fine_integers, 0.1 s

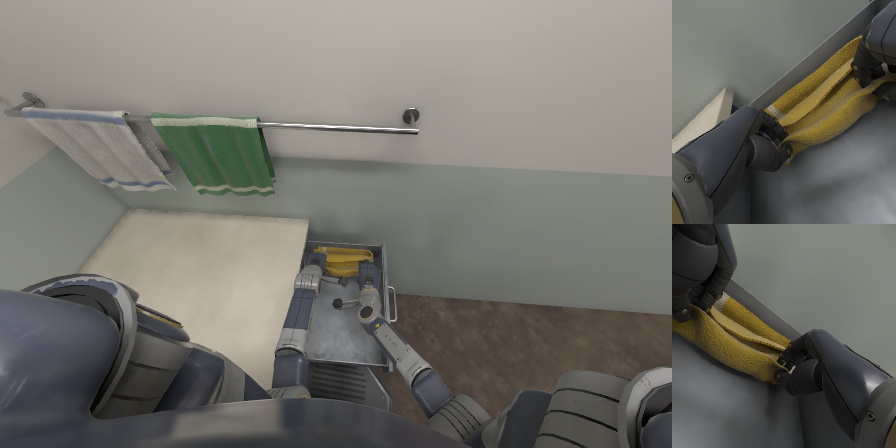R 469 -37 714, 49 4 -87, 87 7 49, 3, tips 18 42 123, 22 60 126, 4 60 125, -12 55 122, -28 55 109. L 454 119 713, 11 1 -99, -99 -7 -11, 3, tips 17 -44 122, 20 -63 126, 4 -61 125, -13 -57 122, -28 -57 110. Base. Head 9 54. Camera 104 10 1525, 58 9 -81, 15 -99 0
46916,-3715,71417,18638,20126,5299,318,1753,4166,12271,2234,5969,12555,449,5998,12541,-1231,5457,12174,-2775,5539,10935,45371,11911,71296,-22447,20837,-1108,288,1683,-4405,12174,1992,-6310,12571,372,-6075,12530,-1290,-5673,12213,-2781,-5747,10951,0,0,0,1493,9486

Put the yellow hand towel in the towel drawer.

45441,-3862,71017,18741,20249,5109,0,1814,6492,11157,2048,4198,11854,461,5129,12172,-1256,5398,12163,-2772,5533,10936,43976,11804,70939,-22485,20879,-1017,29,1872,-6387,11221,1981,-4494,11888,441,-5215,12210,-1274,-5558,12170,-2775,-5743,10952,-18,6,1,1490,9488
